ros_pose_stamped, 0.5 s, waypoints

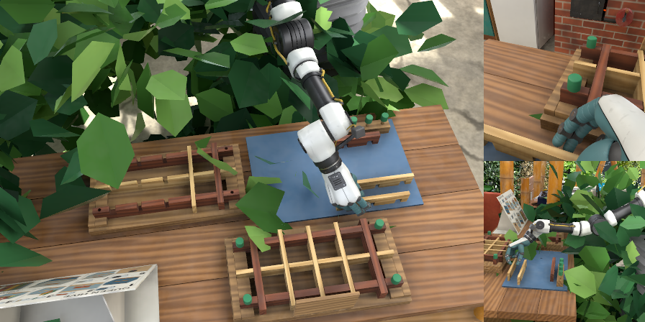R 730 -173 43, 11 53 -84, 98 -20 0, 19, tips 15 30 124, 23 64 125, 6 63 125, -10 40 66, -21 39 59. Base. Camera 1208 -634 1172, -52 15 -84, 33 94 -4
pose: {position: {x: 0.7298, y: -0.1733, z: 0.0433}, orientation: {x: -0.745, y: -0.605, z: -0.218, w: 0.179}}
gripper: {position: 0.0188}
thumb: {thumb_x: 0.0151, thumb_y: 0.0297, thumb_z: 0.1244}
index: {index_x: 0.0234, index_y: 0.0635, index_z: 0.1250}
middle: {middle_x: 0.0064, middle_y: 0.0635, middle_z: 0.1252}
ring: {ring_x: -0.0097, ring_y: 0.0401, ring_z: 0.0657}
little: {little_x: -0.0214, little_y: 0.0388, little_z: 0.0592}
base: {forward: 0.0000, left: 0.0000, turn_left: 0.000}

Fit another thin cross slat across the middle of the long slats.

pose: {position: {x: 0.7300, y: -0.1733, z: 0.0434}, orientation: {x: -0.745, y: -0.605, z: -0.218, w: 0.179}}
gripper: {position: 0.0019}
thumb: {thumb_x: 0.0152, thumb_y: 0.0392, thumb_z: 0.1245}
index: {index_x: 0.0235, index_y: 0.0559, index_z: 0.1250}
middle: {middle_x: 0.0064, middle_y: 0.0539, middle_z: 0.1253}
ring: {ring_x: -0.0098, ring_y: 0.0400, ring_z: 0.0657}
little: {little_x: -0.0212, little_y: 0.0388, little_z: 0.0592}
base: {forward: 0.0001, left: -0.0001, turn_left: 0.000}
